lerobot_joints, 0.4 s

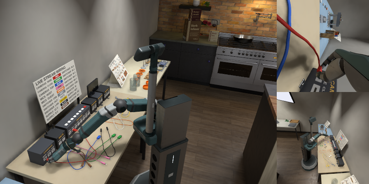R joints -86 69 58 -8 -62, 144 825 901, 57 53 -62, -65 76 4, 5, tips 16 33 124, 16 63 125, 7 45 62. Torso joints 647. Base. Camera -1099 907 2043, 75 -46 -48, -51 -86 3
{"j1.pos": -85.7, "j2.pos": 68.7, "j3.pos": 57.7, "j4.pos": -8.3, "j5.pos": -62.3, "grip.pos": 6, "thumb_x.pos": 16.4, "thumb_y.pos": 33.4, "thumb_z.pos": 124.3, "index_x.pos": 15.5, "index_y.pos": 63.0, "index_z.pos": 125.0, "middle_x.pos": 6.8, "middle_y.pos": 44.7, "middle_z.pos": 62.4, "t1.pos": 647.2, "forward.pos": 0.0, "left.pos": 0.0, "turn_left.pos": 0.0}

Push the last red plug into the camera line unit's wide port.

{"j1.pos": -85.0, "j2.pos": 71.2, "j3.pos": 51.7, "j4.pos": -3.1, "j5.pos": -64.4, "grip.pos": 0, "thumb_x.pos": 19.4, "thumb_y.pos": 59.5, "thumb_z.pos": 114.1, "index_x.pos": 20.2, "index_y.pos": 37.9, "index_z.pos": 114.9, "middle_x.pos": 6.8, "middle_y.pos": 44.7, "middle_z.pos": 62.4, "t1.pos": 647.2, "forward.pos": 0.0, "left.pos": 0.0, "turn_left.pos": 0.0}
